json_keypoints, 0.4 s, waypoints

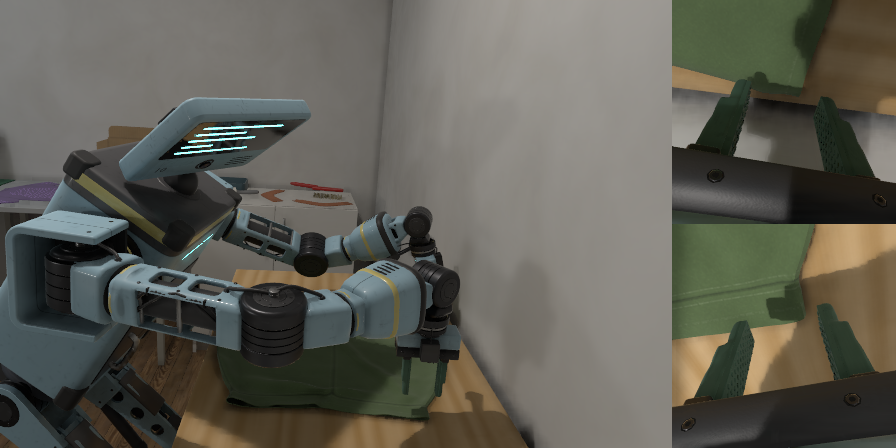R 654 -123 840, 1 0 -100, 100 7 1, 50. L 702 314 846, 26 1 -97, -6 100 0, 50. Base. Camera 546 -973 1370, -8 96 -26, 99 10 6
{"right": {"points": [652.3, -123.8, 959.9, 618.9, -125.9, 839.5, 688.8, -121.1, 840.4]}, "left": {"points": [671.6, 312.5, 962.1, 700.4, 348.9, 846.1, 704.5, 279.3, 846.2]}, "base": [0.0, 0.0, 0.000]}

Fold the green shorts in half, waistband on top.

{"right": {"points": [654.5, -124.6, 917.2, 620.3, -126.8, 797.0, 690.1, -122.0, 797.4]}, "left": {"points": [690.5, 317.6, 919.6, 716.4, 353.7, 802.9, 720.5, 284.2, 803.0]}, "base": [-0.2, 0.1, 0.000]}
